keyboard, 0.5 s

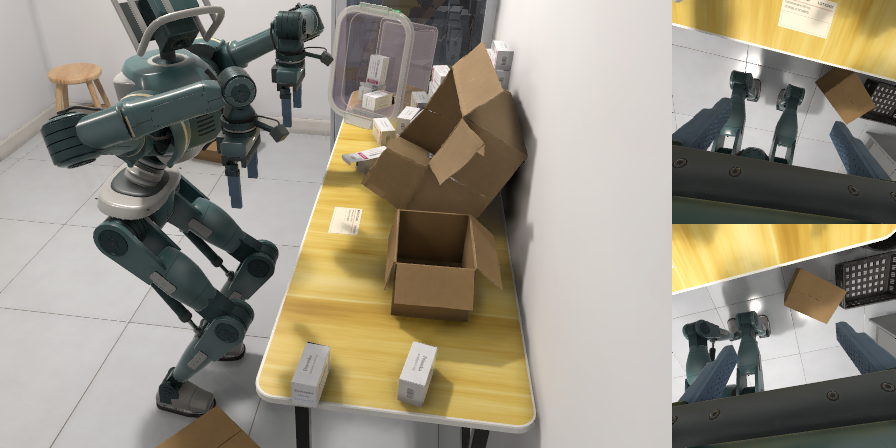R -176 605 1045, 0 100 0, -14 0 -99, 110. L -100 586 1376, 0 100 0, -14 0 -99, 110. Camera 873, 1 55 83, 100 -1 0

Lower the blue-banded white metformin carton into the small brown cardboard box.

R> f7 L> f6
